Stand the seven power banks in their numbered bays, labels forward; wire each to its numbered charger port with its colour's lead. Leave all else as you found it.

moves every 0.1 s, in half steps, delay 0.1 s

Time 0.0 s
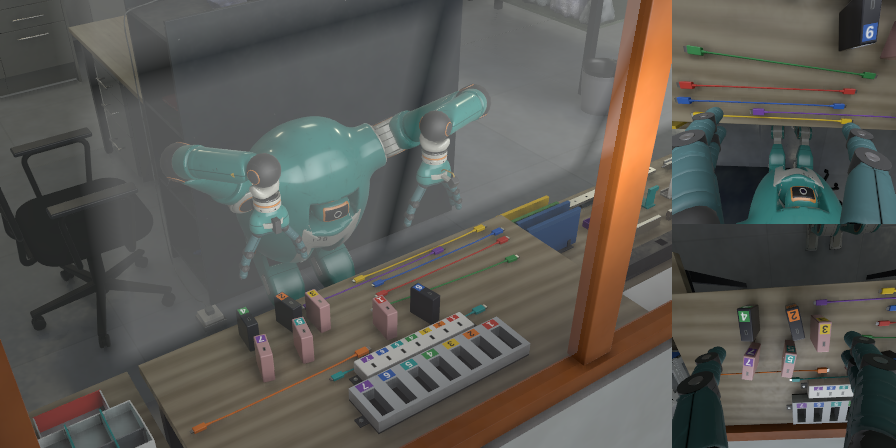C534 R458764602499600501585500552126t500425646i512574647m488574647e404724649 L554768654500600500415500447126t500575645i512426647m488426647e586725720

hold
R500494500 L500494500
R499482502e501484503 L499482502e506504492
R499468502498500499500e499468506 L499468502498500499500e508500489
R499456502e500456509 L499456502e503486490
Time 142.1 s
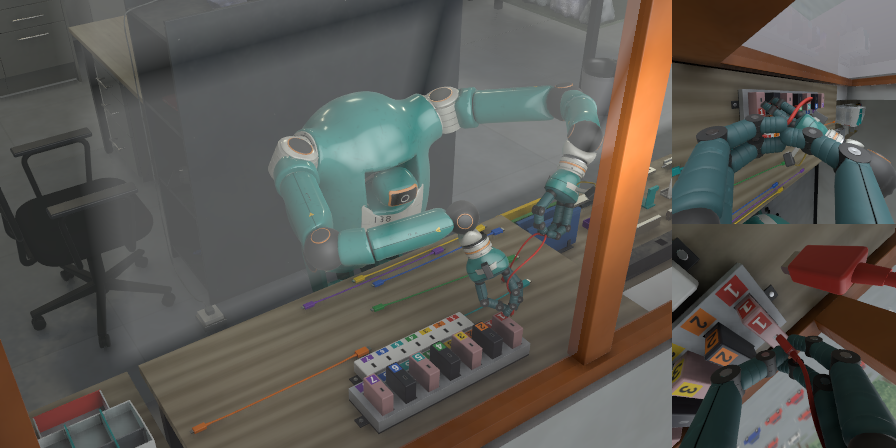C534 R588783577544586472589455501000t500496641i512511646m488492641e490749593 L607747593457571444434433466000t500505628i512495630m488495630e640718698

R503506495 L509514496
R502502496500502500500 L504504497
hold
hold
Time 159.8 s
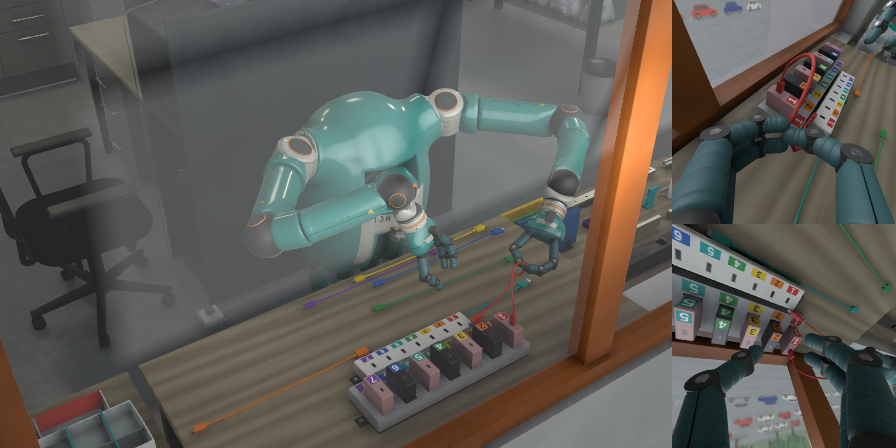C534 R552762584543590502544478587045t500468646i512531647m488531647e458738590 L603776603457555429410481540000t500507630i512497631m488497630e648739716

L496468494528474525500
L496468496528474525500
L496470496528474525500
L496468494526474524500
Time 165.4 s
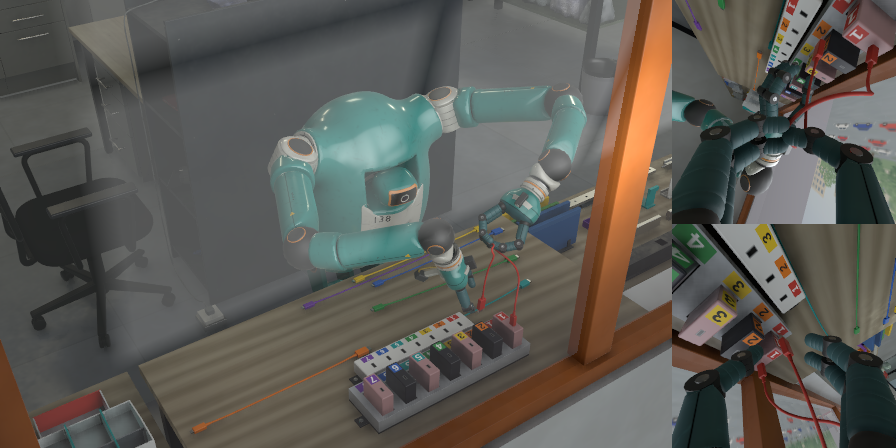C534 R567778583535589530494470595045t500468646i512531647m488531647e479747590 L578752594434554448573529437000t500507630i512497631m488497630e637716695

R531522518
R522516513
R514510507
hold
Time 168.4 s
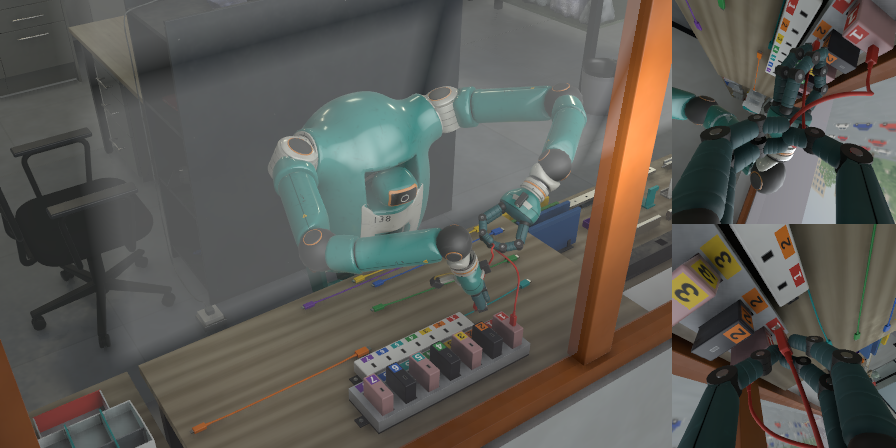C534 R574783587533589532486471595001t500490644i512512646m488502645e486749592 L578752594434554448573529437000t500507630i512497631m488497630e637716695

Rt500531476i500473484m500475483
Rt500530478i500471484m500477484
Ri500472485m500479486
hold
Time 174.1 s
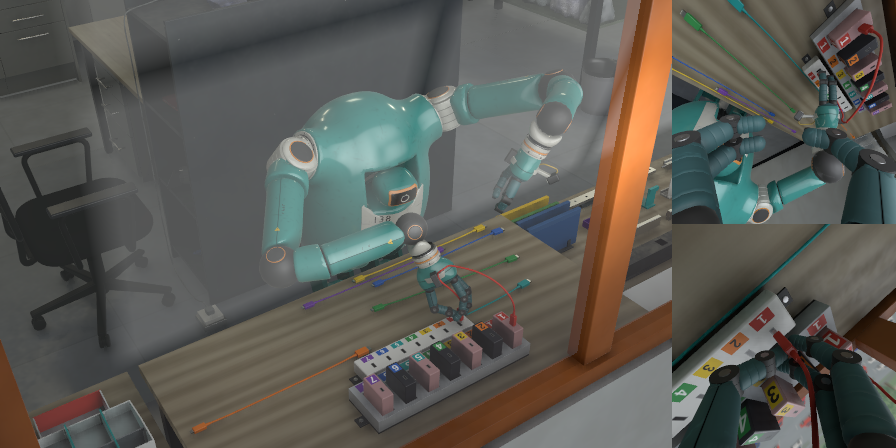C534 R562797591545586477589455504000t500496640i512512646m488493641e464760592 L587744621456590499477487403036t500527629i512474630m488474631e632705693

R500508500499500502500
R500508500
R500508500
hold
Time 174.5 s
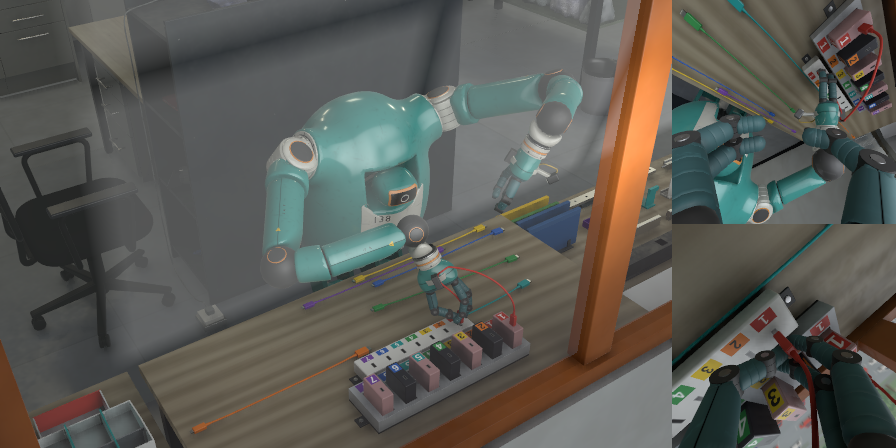C534 R563798591544587477590456504000t500496640i512512646m488493641e464761592 L587744622456590499477487403036t500527629i512474630m488474631e632705693

hold
hold
R499510502503500499500 L500500500
R498516499
R498524499502500496500
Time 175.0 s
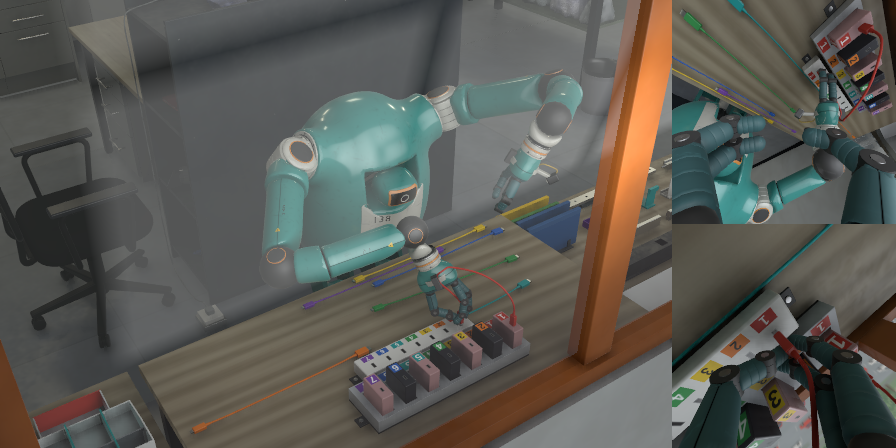C534 R563799590545586478589455504000t500497640i512513646m488493641e463761592 L586744622456590499477487403036t500527629i512474630m488474631e632705693

R497530501504500497500
R497530501504500497500
R500526500
R501522503502500501500
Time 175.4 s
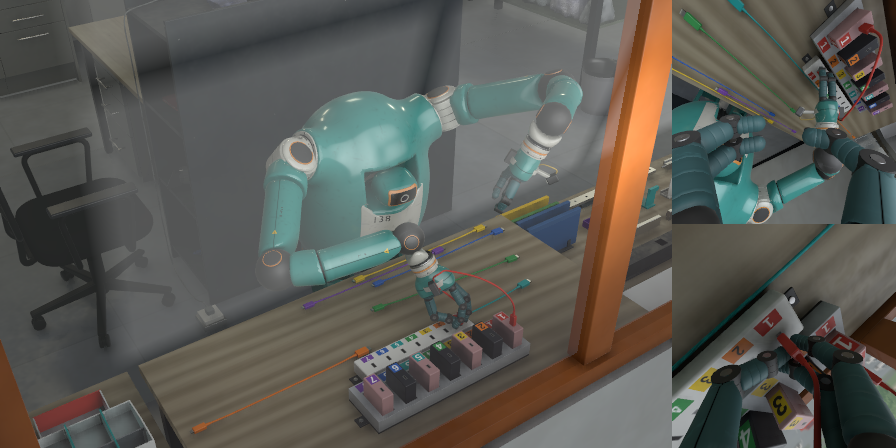C534 R562801590548585479587452503000t500499639i512514646m488492640e461763593 L586744621456590499477487403036t500527629i512474630m488474631e632706693

hold
hold
R501524503
R501526503
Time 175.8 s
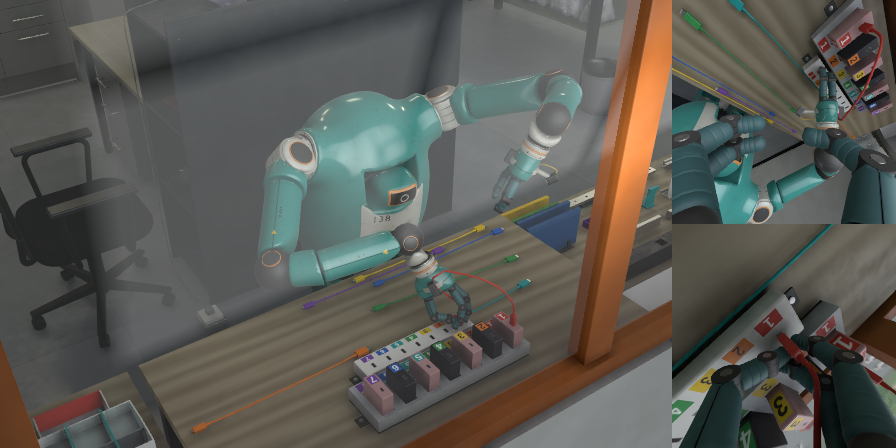C534 R562802590548585479587451503000t500499639i512515646m488492640e461763593 L586744622456590499477487403036t500527629i512474630m488474631e632706693

R501528503
R501524503
hold
hold
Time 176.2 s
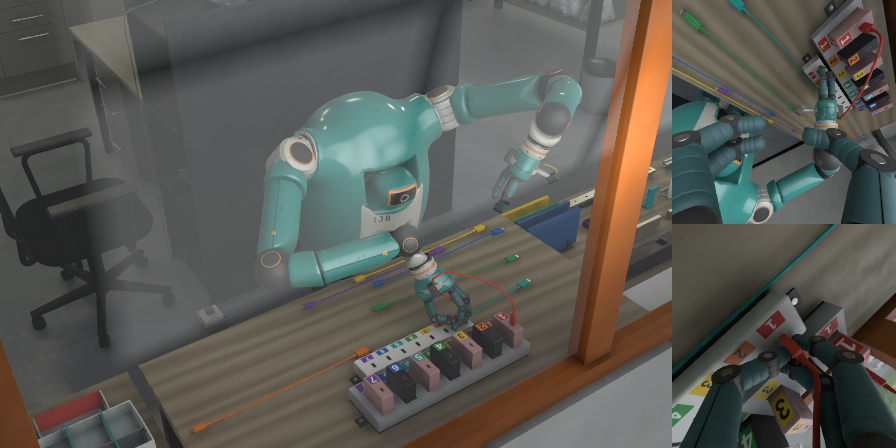C534 R562803590548585479587451503000t500500638i512516646m488491639e461764593 L586744622456590499477487403036t500527629i512474630m488474631e632705693

hold
R503520504
R503518504
R503514504
R503508504t500522485m500486491
R503504504502500501500t500513492i500475488m500495496
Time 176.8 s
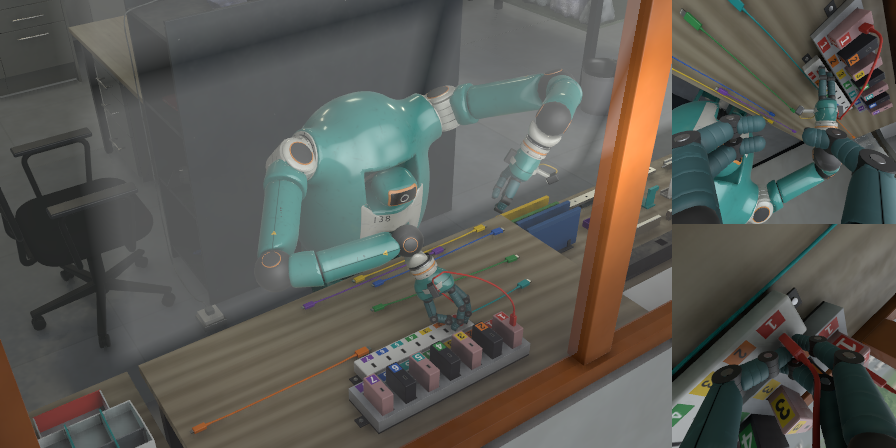C534 R562803590548585479588452503000t500500638i512516646m488491639e461764593 L586744622456590499477487403036t500527629i512474630m488474631e632705693

R503502504t500494502i500492496m500515504
R501500503t500479506i500505500m500529507
Rt500478507i500507500m500529507
R502500501i500508500m500534507
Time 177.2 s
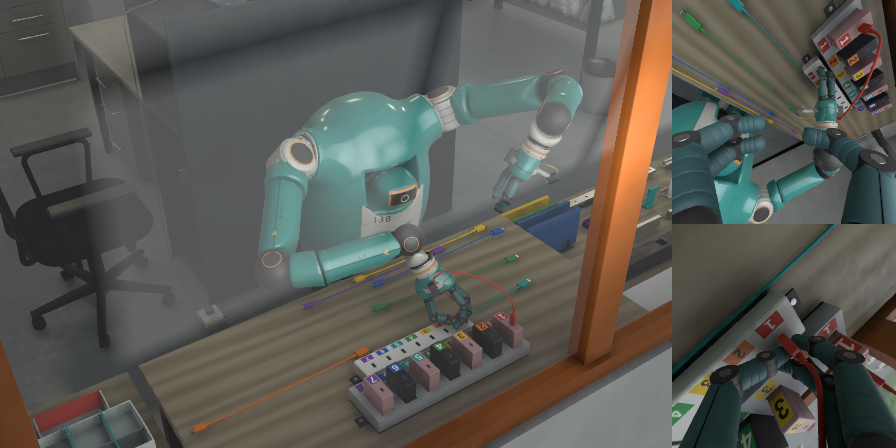C534 R562802590548586480588452503000t500494640i512517646m488500641e461763593 L587744622456590499477487403036t500527629i512474630m488474631e632705693

R498502499t500484505i500505500m500517503
R496502500t500485504i500501500m500504500
R495496502t500484504
R495488506t500484504m500497500
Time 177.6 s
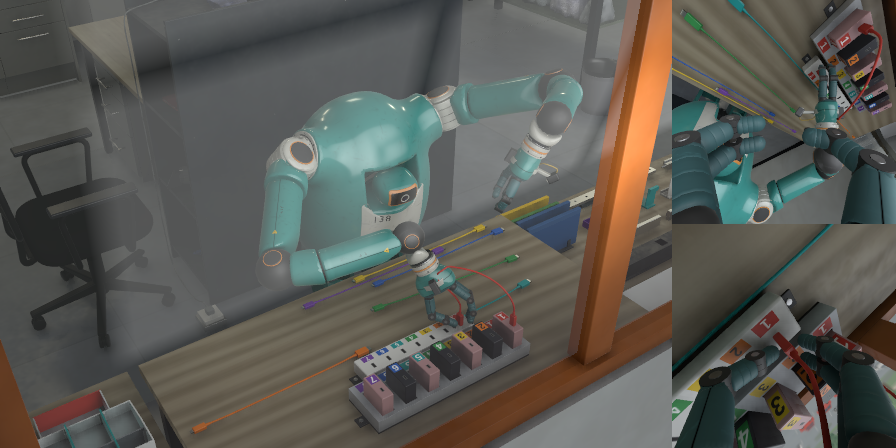C534 R562800591548585479587452503023t500483643i512523646m488524646e461763593 L587744622456590499477487403036t500527629i512474630m488474631e632705693

R493480514t500481503i500504500m500502500
R488472528t500485502i500504500
R486468542t500495500 L497500501t500496500i500504500m500504500
R481468560t500505499 L491500504499504497500t500489500i500511500m500511500
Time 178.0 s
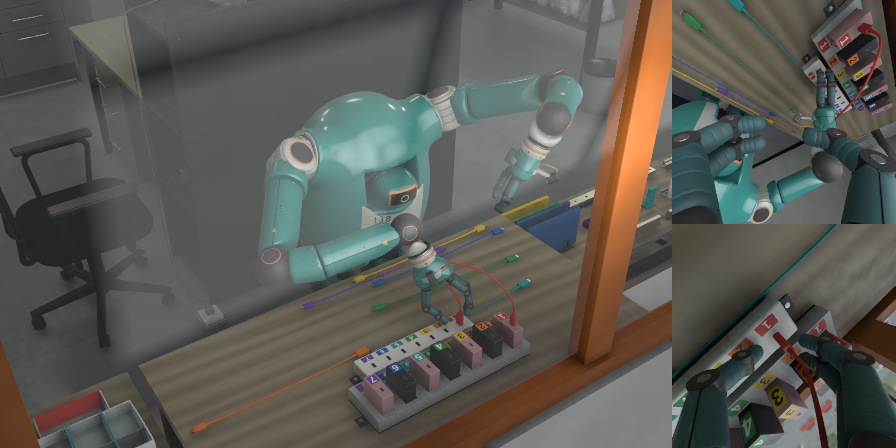C534 R560795595548586479588452503044t500464647i512525646m488525646e461760592 L586744621456590499477487403035t500527629i512474630m488474631e632705693

R475470573t500508499 L479498510498510495500t500497499i500502499m500502499
R467472571499494502500t500507499 L458494517496520489500t500500499i500502500m500502500
R459470560497488501500t500499499i500505500m500505500 L437490524495528482500t500499500i500505500m500505500
R442466536496478503500t500497500 L413486535492538476500t500498501i500504501m500504501
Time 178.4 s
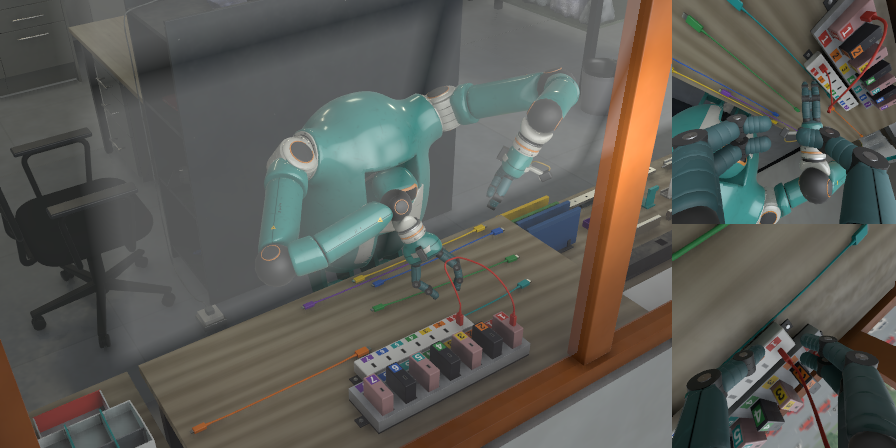C534 R555789608548585480588452505038t500471646i512526646m488526646e461758592 L582743624460592500469487406025t500522629i512479630m488479630e631704692

R426462510494468504500 L398484543489548472500t500497500i500505500m500505500e452452476
R412456479491460504500 L392484547490552471500t500496500
R399452456488452505500m500501500 L390484546490552471500t500497498i500503498m500503498
R394452448488450505500 L402492541491550473500t500493496i500507497m500507497
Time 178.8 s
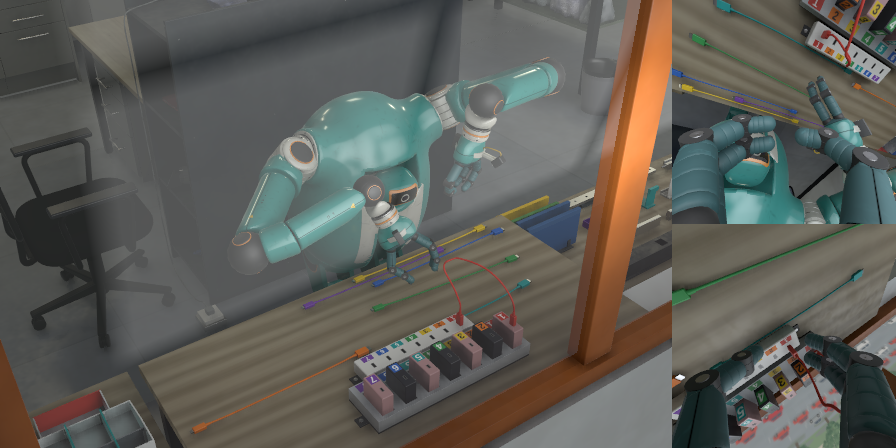C534 R537779610550586487584456531045t500468646i512531646m488530646e434745597 L558739634483599504433491426016t500518629i512484631m488484631e616691684

R398450445488450505500 L412498532491552478500t500500499i500501500m500501500
R403454448488450505500 L431506522494550486500t500497499i500503499m500503499
R406454451488452505500e423404583 L446514514497548492500t500502503i500497502m500497502e475496483
R410456453488454505500e449388584 L457520505499548497500t500501502e470506474
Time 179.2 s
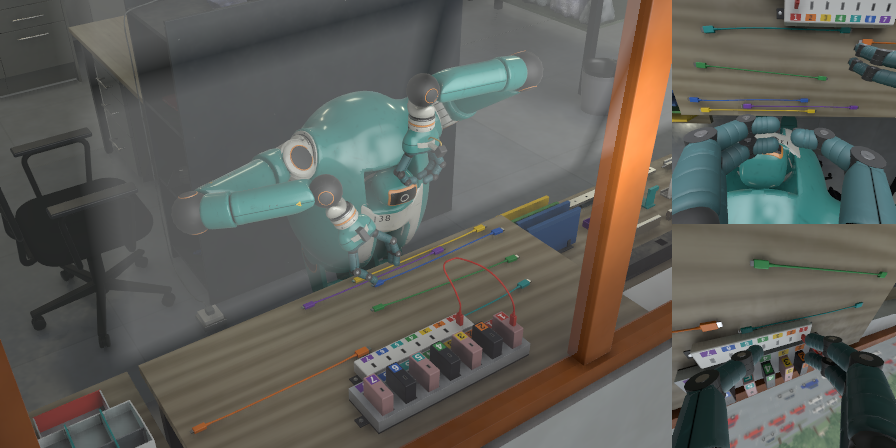C534 R517769600550587497570461560045t500468646i512531646m488531646e415731610 L542738640499600501411499454010t500515627i512488629m488488629e606688679

R415458456488454505500e478382581 L464522500501546498500
R415456456489454504500 L468524497500546500500
R408452452489452504500 L469530496499550502500
R404452450488452505500 L464532496500556500500
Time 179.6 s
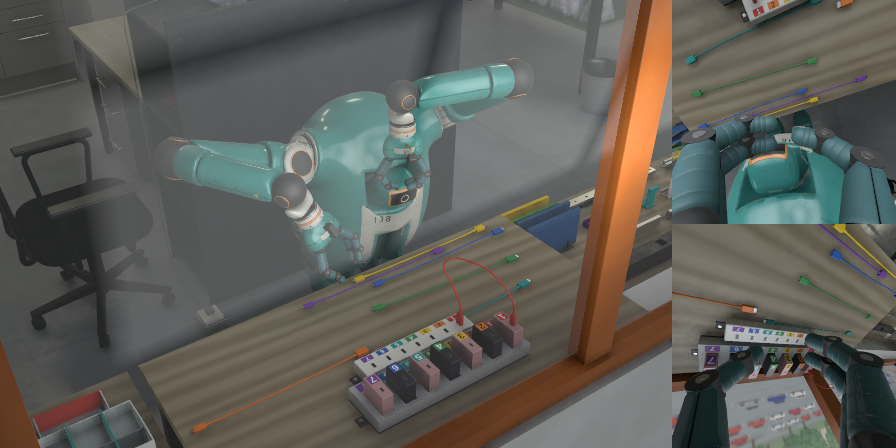C534 R495758588546588508543470585045t500468646i512531646m488531646e408704629 L533744640500600500400500493013t500516629i512486631m488485631e599692671

R416460458490458506500 L462532495500556500500
R431470468491466504500 L462532497502556501500
R454482480494476504500 L463530497502556501500
R475490488496486503500 L464532496500556500500
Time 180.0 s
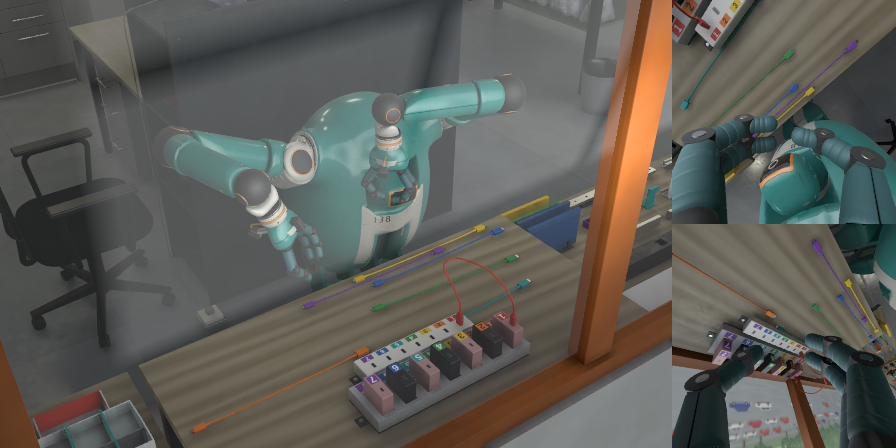C534 R479750580542590514520477595045t500468646i512531646m488531646e408704630 L525750640500600500405500531013t500516629i512486631m488485631e594697666

R489498495499494502500 L464532496500556500500e470524479
L465534494500556500500e471524481
L472538488499550502500e478528482
L482546482499542502500
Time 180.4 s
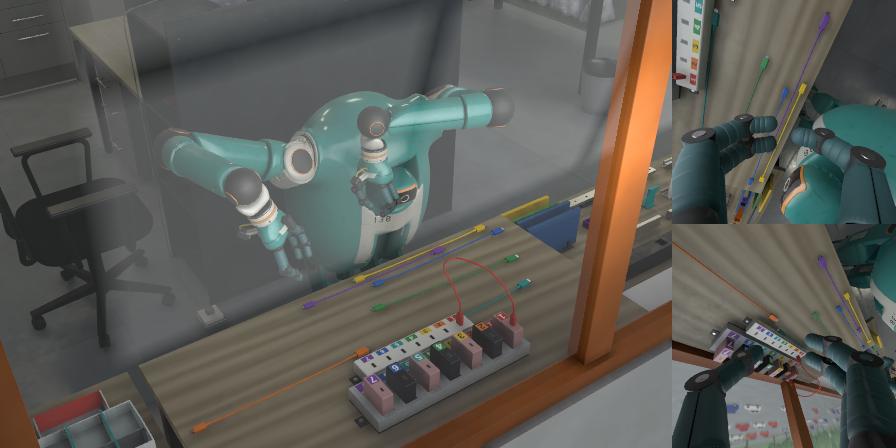C534 R475749579540591515514478597045t500468646i512531646m488531646e407705629 L517757638501600500427500568013t500516629i512486631m488485631e587703661

L499556470500530500500
L512564459500520500500
L525572450
L533574447500502500500
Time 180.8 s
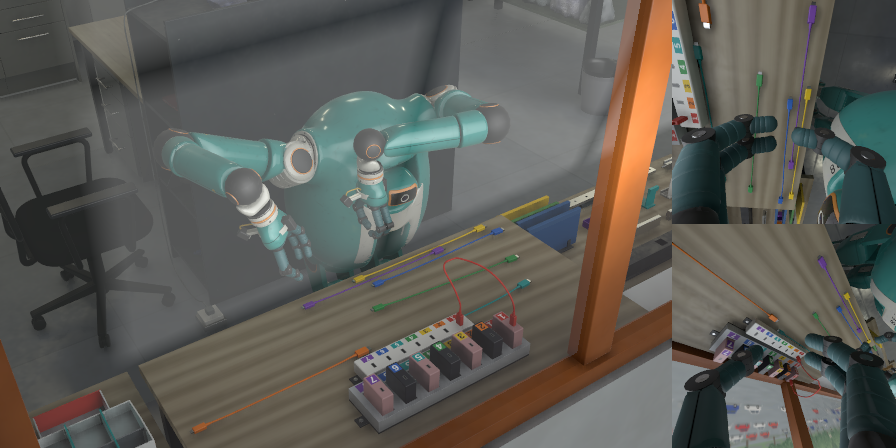C534 R476749579540591515514478597045t500468646i512531646m488531646e407705629 L516769632500600500446500584013t500516629i512486631m488485631e586711657

L529564454
L523552462
R500500500 L515534474
L510520485
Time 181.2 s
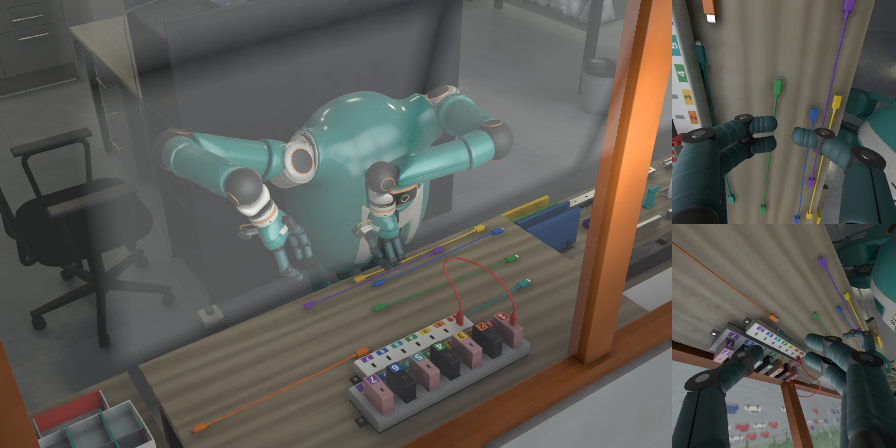C534 R476749579539591515514478597045t500468646i512531646m488531646e407705629 L522784622500600500447500585013t500516629i512486631m488485631e588721656

hold
hold
L500500500
hold
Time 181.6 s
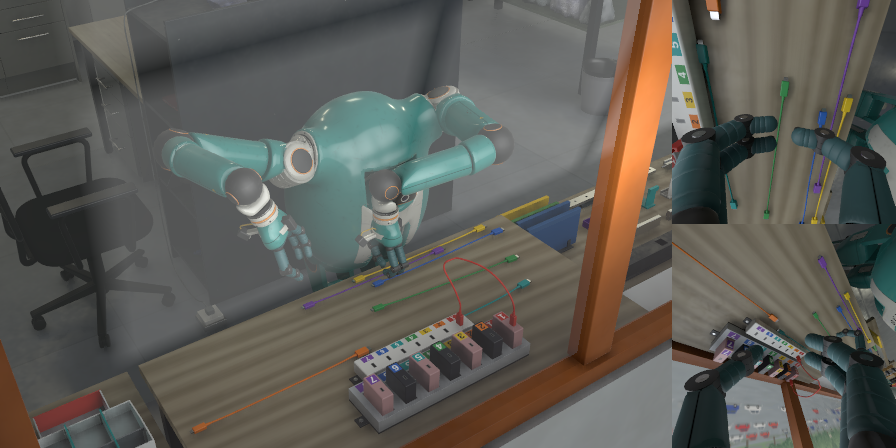C534 R476749579539591515514478597045t500468646i512531646m488531646e407705629 L524786620500600500447500585013t500516629i512486631m488485631e588722655

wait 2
B500499500
B500496500
B500492500
B500488500
B500484500
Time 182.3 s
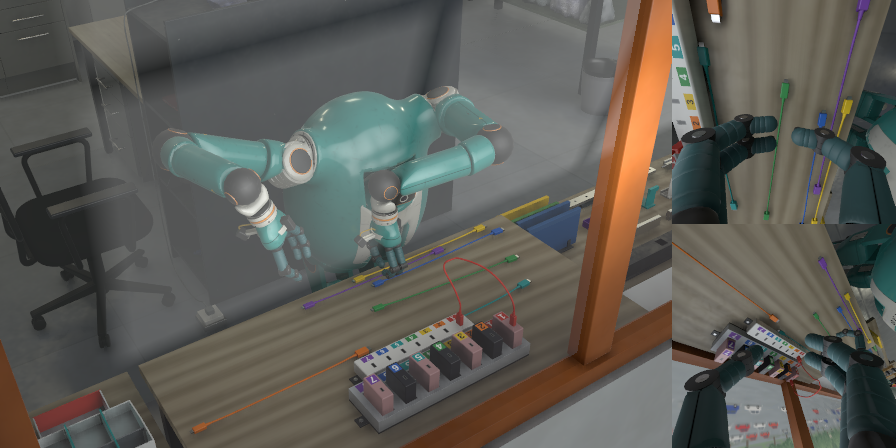C534 R474749578539591515514478597045t500468646i512531646m488531646e405705627 L522786619500600500447500585013t500516629i512486631m488485631e586722654

B500480500
B500477500
B500474500
B500472500
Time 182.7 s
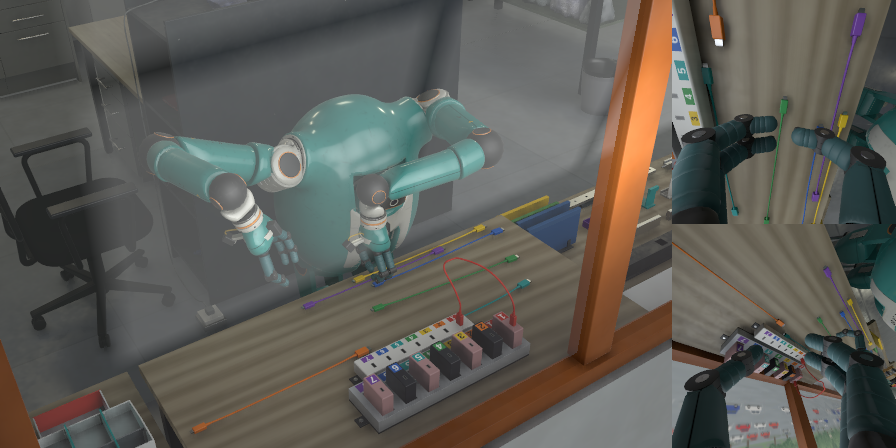C534 R467749573539591515514478597045t500468646i512531646m488531646e399705623 L515786615500600500447500585013t500516629i512486631m488485631e580722650

B500469500
B500467500
B500465500
B500464499
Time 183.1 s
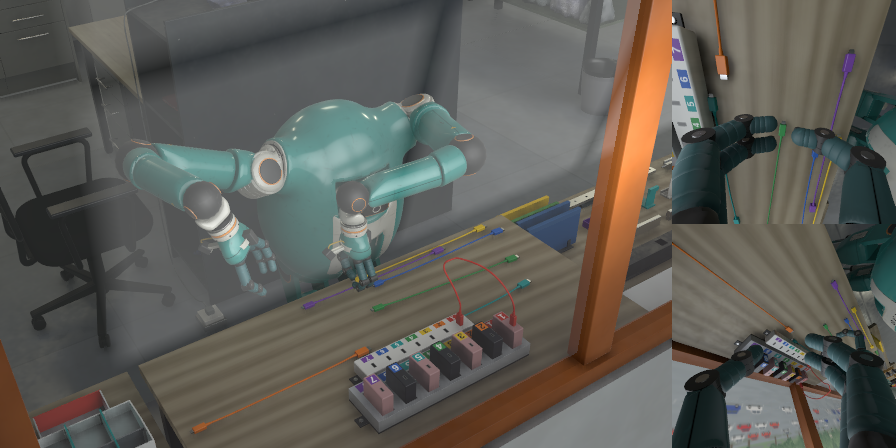C534 R456749566539591515514478597045t500468646i512531646m488531646e387705616 L504786608500600500447500585013t500516629i512486631m488485631e569722643

B501463499
B501462500
B500463500
B500463500
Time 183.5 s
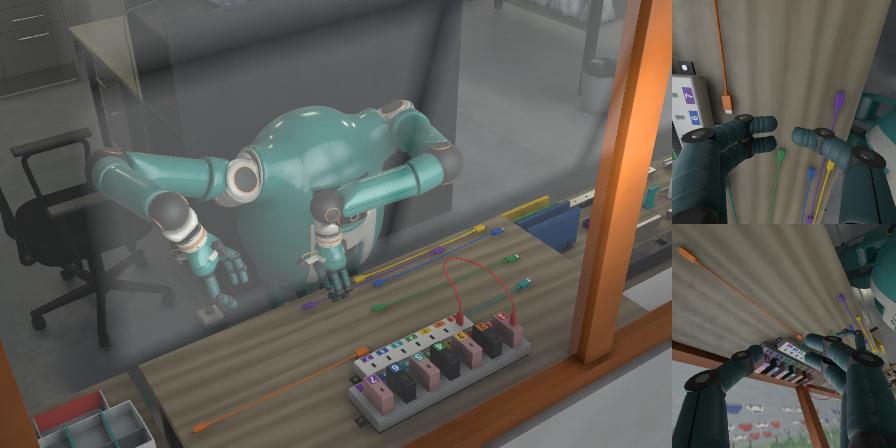C534 R440749556539591515514478597045t500468646i512531646m488531646e370705605 L488786597500600500447500585013t500516629i512486631m488485631e551722632

B500464500
B500465500
R501500498 B500467500
B500468500
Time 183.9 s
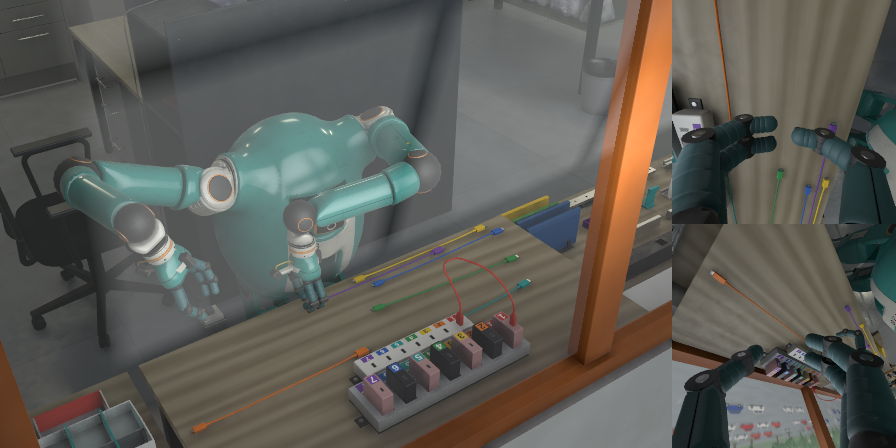C534 R426749548540591515514478597045t500468646i512531646m488531646e357705597 L474786589500600500447500585013t500516629i512486631m488485631e538722623

B500471500
B500474500
B500477500
B500481500
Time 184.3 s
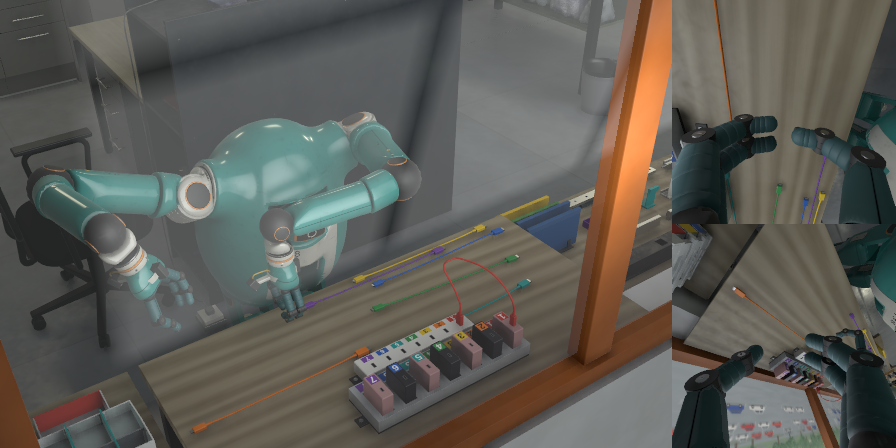C534 R417749541540591515514478597045t500468646i512531646m488531646e349706592 L465786583500600500447500585013t500516629i512486631m488485631e530722618

B501485500
B501488500
B500491500
hold
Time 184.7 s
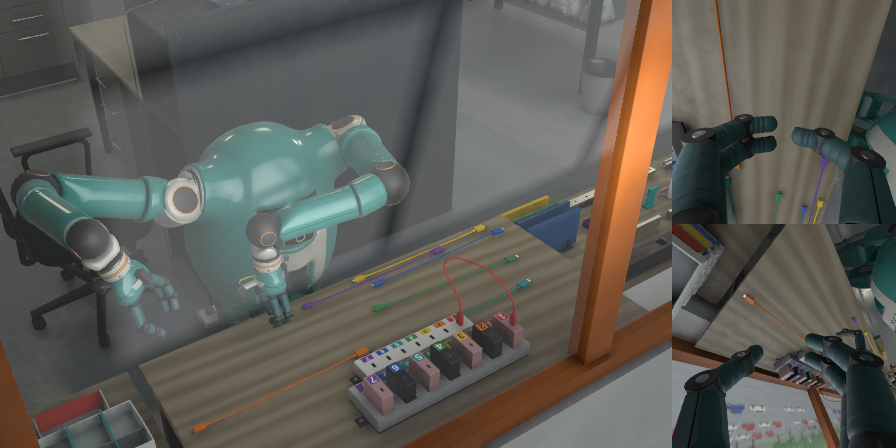C534 R411749537540591515514478597045t500468646i512531646m488531646e342706587 L458786579500600500447500585013t500516629i512486631m488485631e523722614

hold
hold
hold
hold
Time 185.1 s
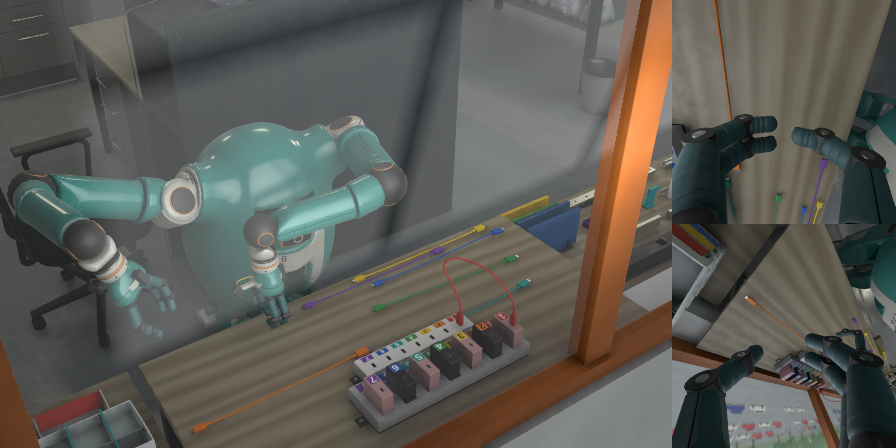C534 R410749537539591515514478597045t500468646i512531646m488531646e342706587 L458786579500600500447500585013t500516629i512486631m488485631e523722614

hold
hold
hold
L505504494
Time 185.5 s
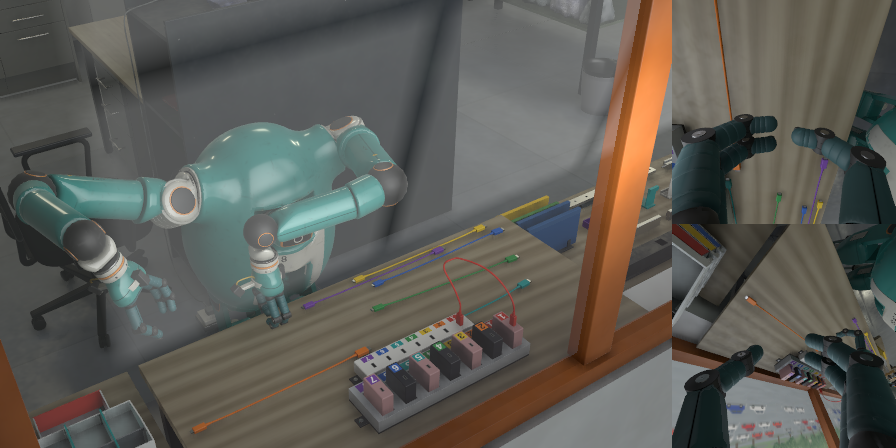C534 R410749537540591515514478597045t500468646i512531646m488531646e342706587 L458786579500600500447500585013t500516629i512486631m488485631e523722614

L512510486
L523520471
L532530458
L543540445
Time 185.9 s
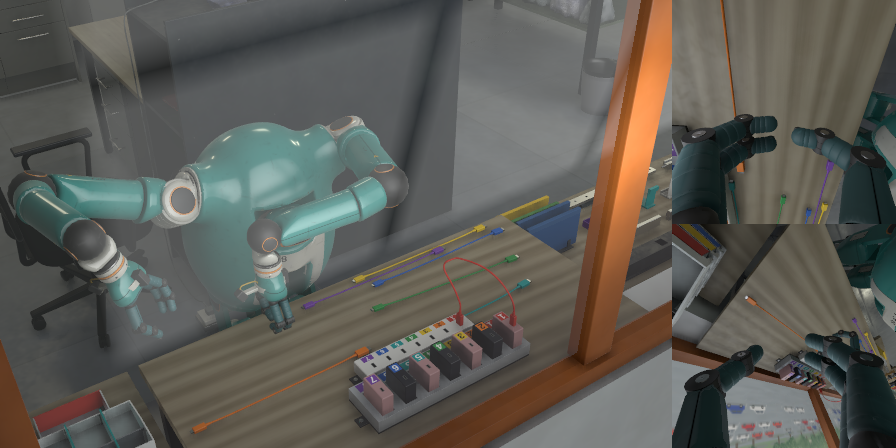C534 R410749537540591515514478597045t500468646i512531646m488531646e342706587 L461789575500600500447500585013t500516629i512486631m488485631e524724614

L549544437
L544542442
L536534453
L524522469
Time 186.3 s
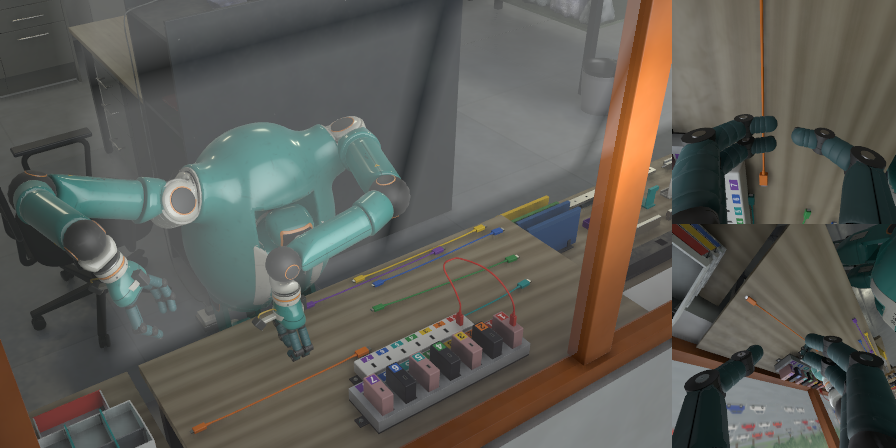C534 R410749537539591515514478597045t500468646i512531646m488531646e342706587 L471798563500600500447500585013t500516629i512486631m488485631e524731613

L514512480
L507506490
hold
hold
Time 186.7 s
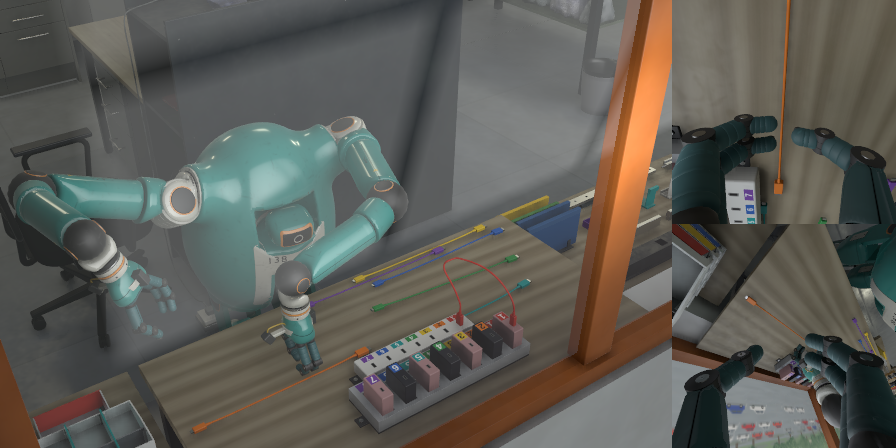C534 R410749537539591515514478597045t500468646i512531646m488531646e342706587 L474801558500600500447500585013t500516629i512486631m488485631e523733613

hold
L500508500
L501520498
L500534496
L501542494499500502500
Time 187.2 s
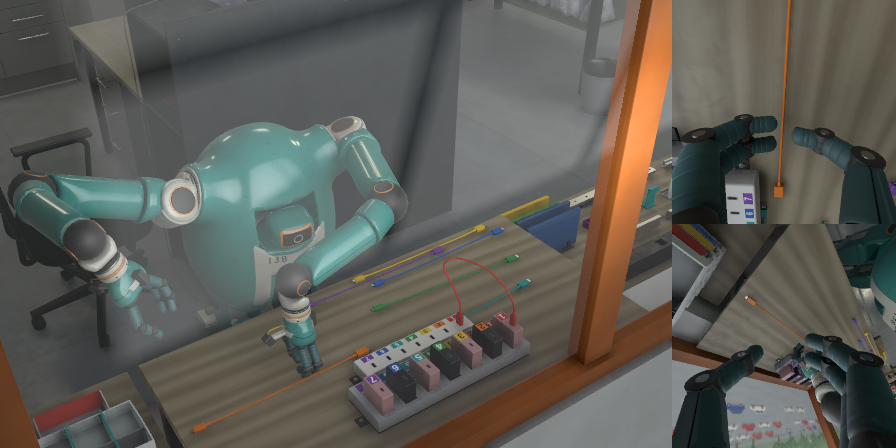C534 R410749537540591515514478597045t500468646i512531646m488531646e342706587 L475804558500600500447500585013t500516629i512486631m488485631e523736613

L502544496
L504538497
L501528498
L498518499
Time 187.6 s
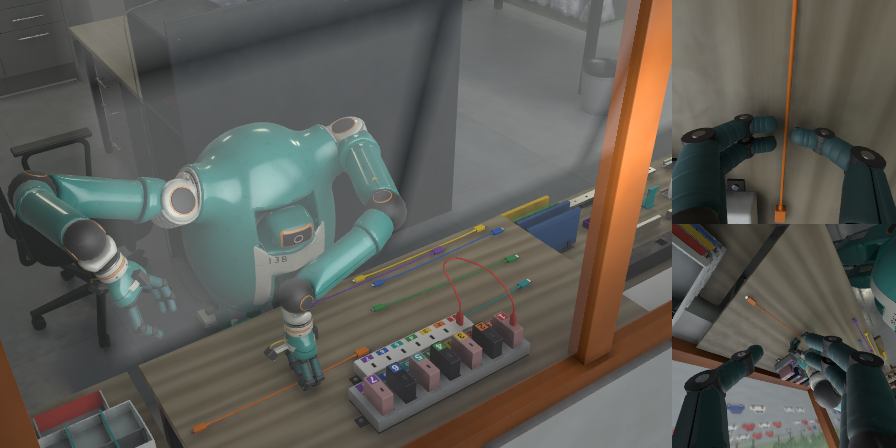C534 R410749537539591515514478597045t500468646i512531646m488531646e342706587 L475812557500600500447500585013t500516629i512486631m488485631e522740613

L500512500
L499512502
Lt500496501i500504501m500504501
Lt500495501
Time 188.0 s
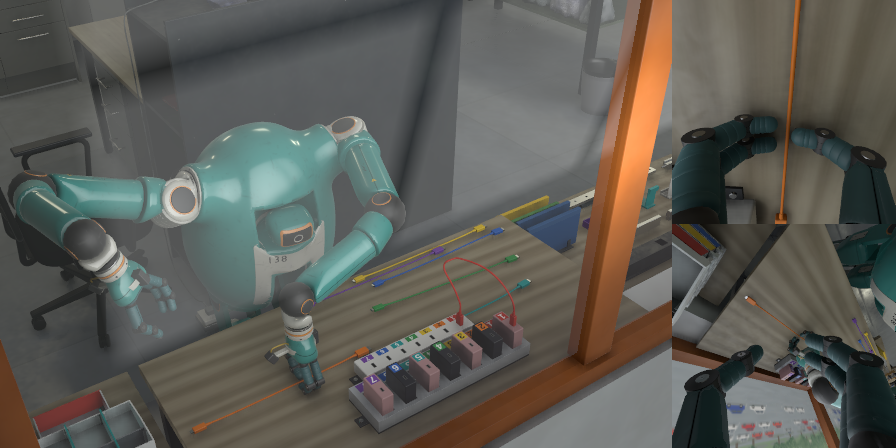C534 R410749537539591515514478597045t500468646i512531646m488531646e342706587 L475814557500600499447501585013t500516629i512486630m488486630e522741613

Li500504501
Lt500497501i500504501m500504501
Lt500497501i500504501m500504501
Li500504501m500504501
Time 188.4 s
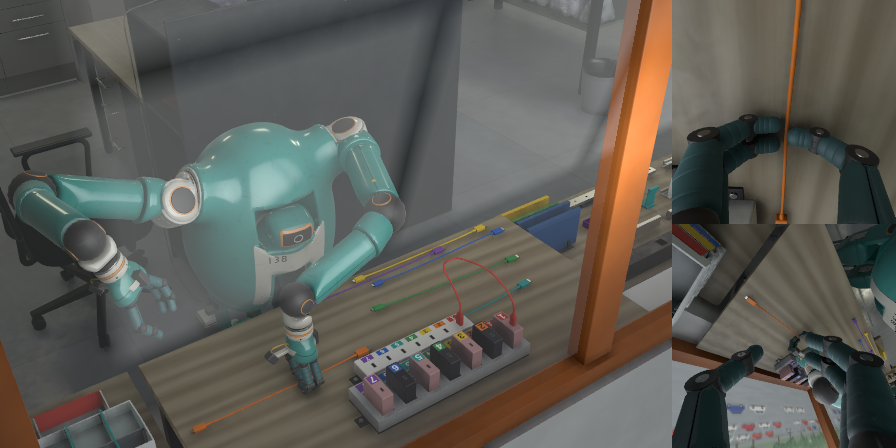C534 R410749537539591515514478597045t500468646i512531646m488531646e342706587 L475814556500600499447501585004t500511629i512490630m488490630e522741613

Lt500497501i500504501m500504501
Lt500497501i500504501m500504501
Lt500497501i500504501m500504501
Lt500496500i500505500m500505500
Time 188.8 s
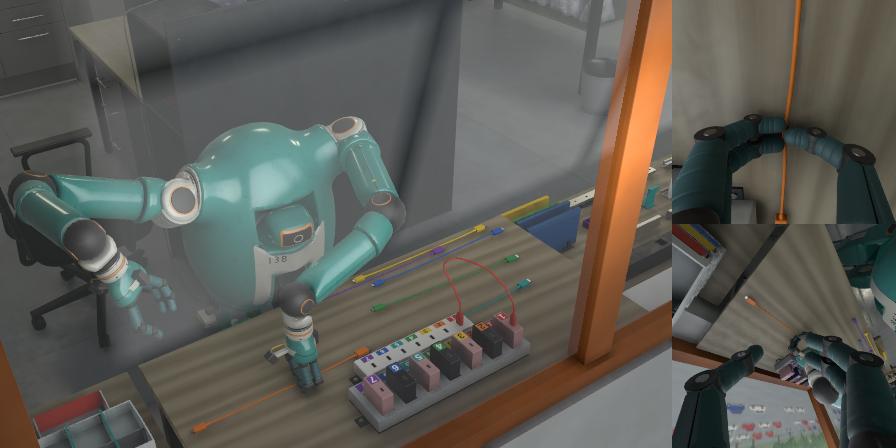C534 R410749537539591515514478597045t500468646i512531646m488531646e342706587 L475814556500600499447501585000t500508629i512494630m488494630e522741613

Lt500501500i500505500m500505500
Li500505500m500505500
Lt500499499i500501499m500501499
Lt500496498i500502498m500502498
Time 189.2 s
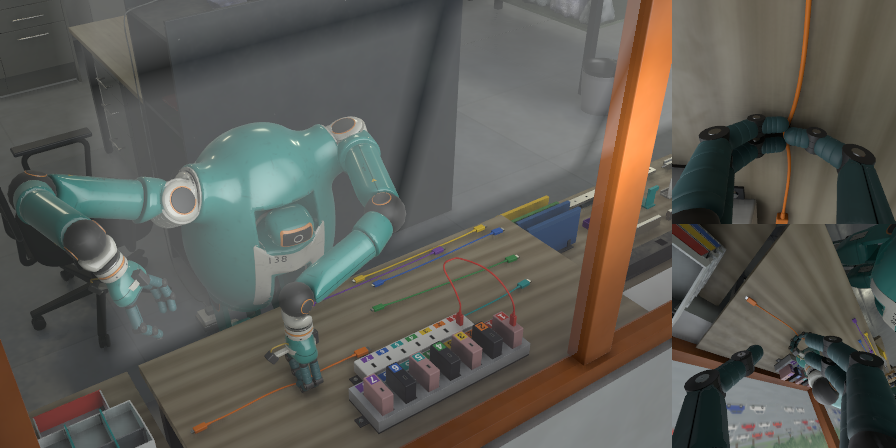C534 R410749537539591515514478597045t500468646i512531646m488531646e342706587 L475814556500600499447501585000t500509629i512497631m488496631e522741613

hold
Li500502499m500502499
hold
hold
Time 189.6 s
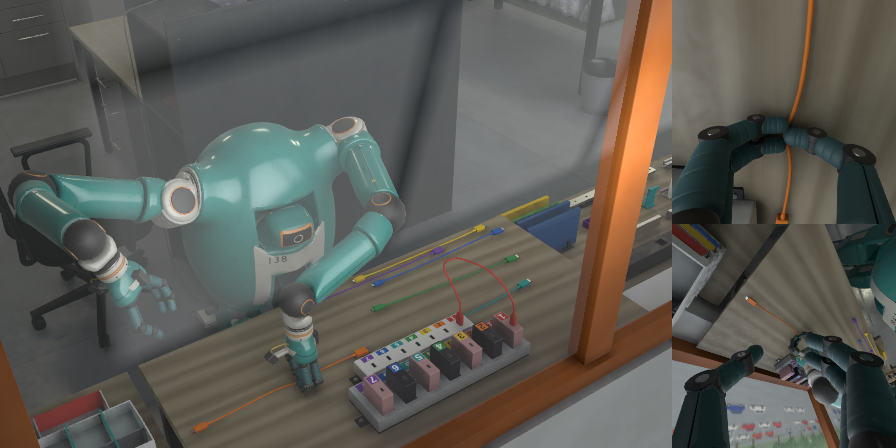C534 R410749537540591515514478597045t500468646i512531646m488531646e342706587 L475814556500600499447501585000t500508628i512496630m488495630e522741613

L499508502t500494497i500504498m500505498
L499506502t500490494i500508496m500508496
L499502502t500488493i500509495m500510495
L499496502
L501488503
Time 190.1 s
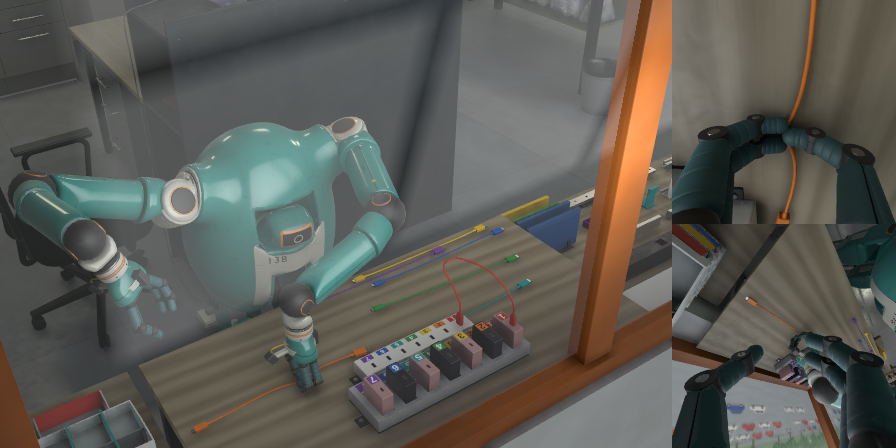C534 R410749537539591515514478597045t500468646i512531646m488531646e342706587 L475814556500600499447500585000t500507629i512496630m488496630e522741612

L499478502i500510494
L499464502t500488492
L500454500
L500444500
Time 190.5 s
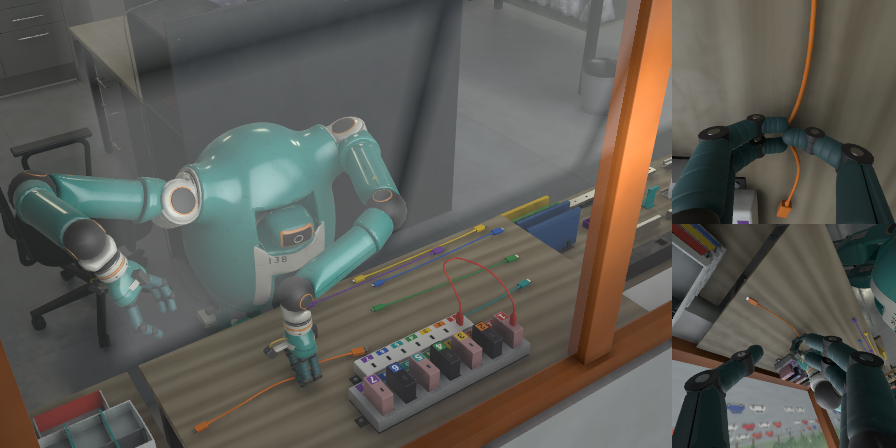C534 R410749537540591515514478597045t500468646i512531646m488531646e342705587 L475808557500600499447500585000t500507629i512496630m488496630e523736613

L499436502502498501500i500511494m500509494
L497430505501496503500
L496428507501496503500
R502502501 L496426507502494505500m500510494
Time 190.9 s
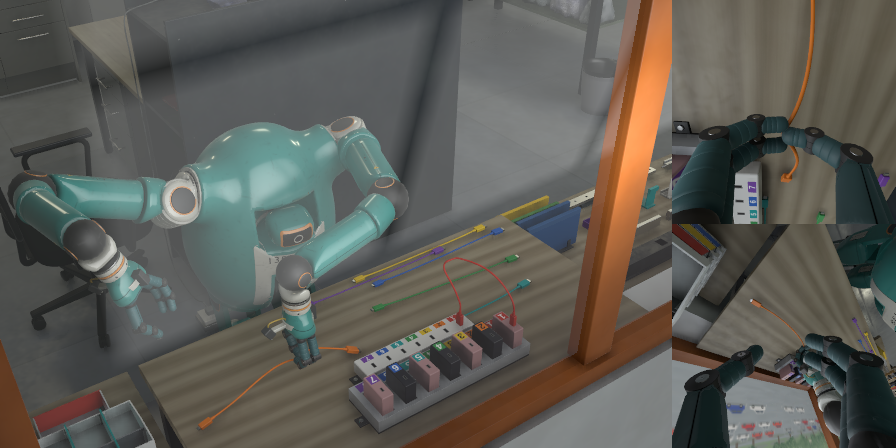C534 R410749537540591515514478597045t500468646i512531646m488531646e342705587 L474795557499600500445500584000t500507629i512496631m488496630e524730613

R504502502 L494426508502492505500
R512506504 L494430513502492505500
R520510505 L492434516501490507500i500511493
R529514510 L492442516500488509500
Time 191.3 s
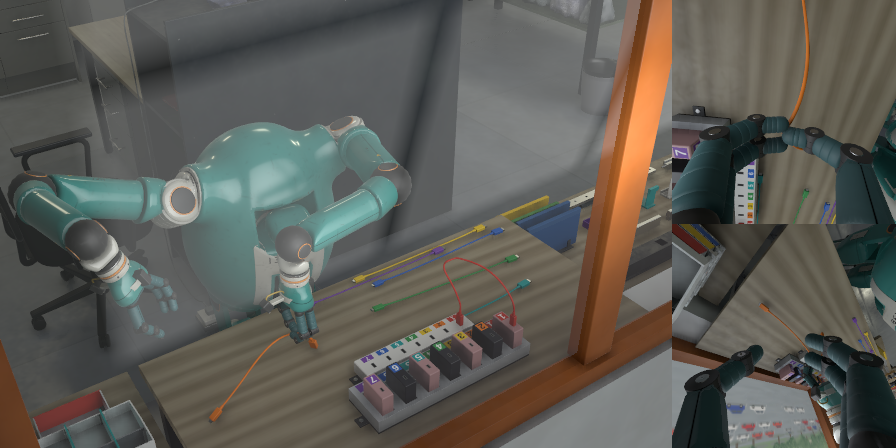C534 R411749538539591515514478597045t500468646i512531646m488531646e342706587 L473779559495600500441497581000t500507629i512496631m488497630e525722615

R539518512 L489448517502486510500
R550524516 L491452518501484512500
R558528518 L491456518501484512500
R567532522 L493454514502482514500
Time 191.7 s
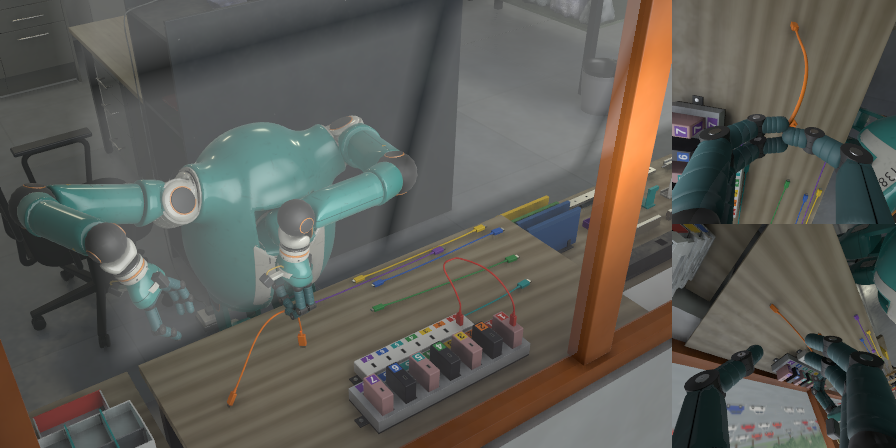C534 R420753540539591515514478597045t500468646i512531646m488531646e342712582 L471767563488599499433492574000t500507629i512496631m488497630e529717617

R573536525 L495454515502480514500
R573536523 L500456513503476517500
R572532522 L501456512503472521500
R562528519 L504458511502468523500
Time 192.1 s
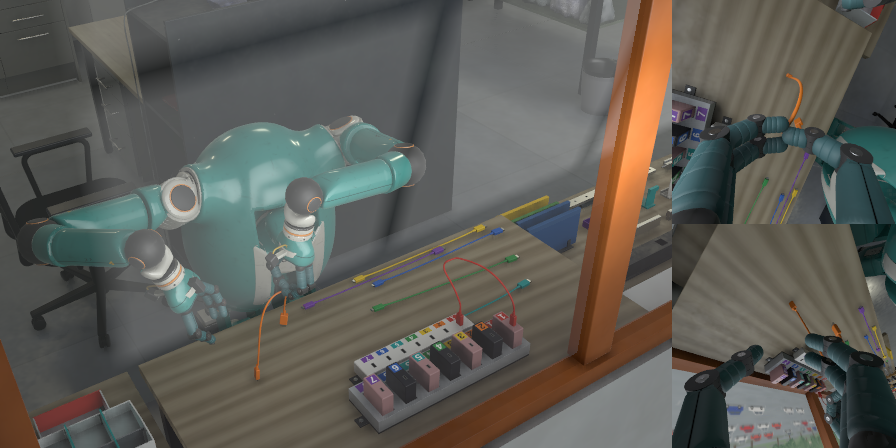C534 R435761545539591515514478597045t500468646i512531646m488531646e348726570 L470756566477597498424484563000t500507629i512496631m488497630e534714620

R552526517 L506456510501464525500
R541520516 L507456508502462528500
R532516511 L510458507503460530500
R521510506 L513460506503458530500e553496537
